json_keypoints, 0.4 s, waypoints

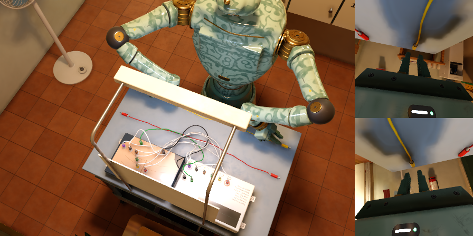R 361 -332 55, 2 -74 -67, 100 2 0, 19. L 355 338 52, -1 75 -66, -100 0 1, 19. Base. Camera 989 226 1429, -36 -22 -91, -43 90 -5
{"right": {"points": [359.3, -243.0, 134.7, 341.5, -332.7, 54.6, 380.9, -332.0, 54.7]}, "left": {"points": [356.1, 247.1, 130.9, 335.2, 337.6, 52.4, 374.6, 337.7, 51.9]}, "base": [0.0, 0.0, 0.000]}

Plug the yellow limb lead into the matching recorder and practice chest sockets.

{"right": {"points": [359.8, -267.2, 104.9, 340.8, -356.7, 24.8, 380.2, -356.4, 24.9]}, "left": {"points": [355.1, 275.2, 101.8, 333.4, 365.5, 23.4, 372.8, 366.0, 22.8]}, "base": [-0.2, 0.0, 0.000]}
